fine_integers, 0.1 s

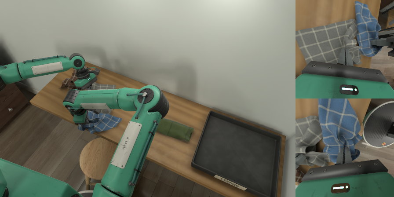R 487 63 27, 8 1 -100, -95 -29 -8, 4. L 626 97 46, -28 -34 -90, -96 18 23, 2. Base. Camera 85 -393 927, 57 18 -80, 31 -95 0
48679,6303,2695,-24781,18340,-906,359,62643,9722,4601,17662,-20282,1115,203,0,0,0

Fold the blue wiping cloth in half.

46384,6151,1907,-25522,18305,-120,0,64486,10253,5483,18232,-20325,1825,0,-1,7,5
